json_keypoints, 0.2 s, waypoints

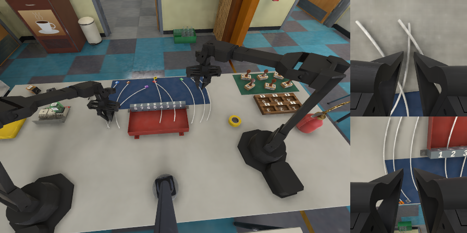R 382 -253 151, 1 2 -100, 16 99 2, 16. L 397 227 10, -18 6 -98, 34 94 -1, 16. Camera -91 -16 654, 55 -13 -83, -23 -97 0
{"right": {"points": [381.2, -255.6, 271.0, 379.2, -270.6, 150.6, 384.8, -235.1, 151.5]}, "left": {"points": [419.3, 220.1, 128.2, 403.4, 243.9, 10.3, 391.1, 210.0, 10.6]}}

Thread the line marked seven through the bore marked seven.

{"right": {"points": [381.2, -255.6, 271.0, 379.2, -270.6, 150.6, 384.8, -235.1, 151.4]}, "left": {"points": [420.8, 223.0, 128.1, 402.3, 240.2, 10.4, 395.6, 221.4, 10.4]}}
